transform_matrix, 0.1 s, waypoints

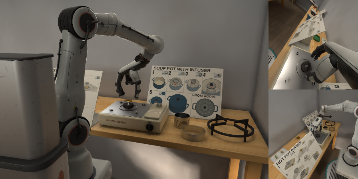R 507 -99 152, 2 -1 -100, 37 93 0, 74, tips 21 18 177, 34 113 178, 9 114 178, -14 57 94, -31 56 84. Base. Camera -534 -368 451, 94 22 -25, 22 -97 0
matrix: -0.930 0.367 0.021 0.507 0.367 0.930 -0.008 -0.099 -0.023 0.001 -1.000 0.152; gripper: 0.074; thumb: 0.021 0.018 0.177; index: 0.034 0.113 0.178; middle: 0.009 0.114 0.178; ring: -0.014 0.057 0.094; little: -0.031 0.056 0.084
base: 0.000 0.000 0.000

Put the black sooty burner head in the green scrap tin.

matrix: -0.968 0.251 0.004 0.505 0.251 0.968 -0.001 -0.097 -0.004 0.000 -1.000 0.141; thumb: 0.021 0.019 0.177; index: 0.034 0.114 0.178; little: -0.030 0.056 0.084
base: -0.001 0.000 0.000
